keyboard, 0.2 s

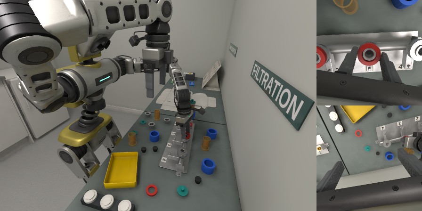R -2 169 452, 0 100 0, 32 0 95, 110. L 150 486 615, 14 99 -10, -54 0 -84, 45. Base. Camera 594, 1 46 89, 100 -1 0

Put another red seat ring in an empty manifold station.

L> f2 x6
